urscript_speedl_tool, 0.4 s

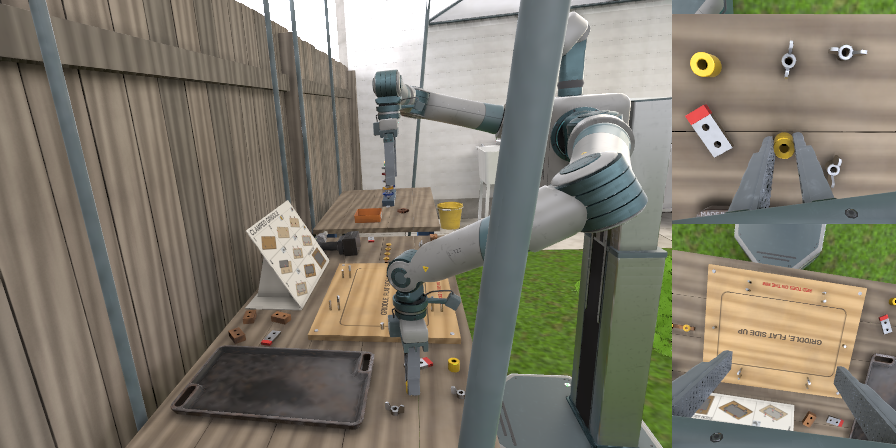R 149 197 1179, 0 100 0, -18 0 -98, 128. L 119 569 737, 0 100 0, -3 0 -100, 24. Base. Camera 1372, -2 27 96, 100 8 0

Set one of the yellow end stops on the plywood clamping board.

speedl(in_tool([0.000, 0.000, 0.000, 0.00, 0.00, 0.00]), a=5) # right
rq_move(0) # right
speedl(in_tool([-0.010, -0.060, -0.166, 0.00, 0.00, 0.18]), a=5) # left
rq_move(219) # left
set_base([0.000, 0.000, 0.000])
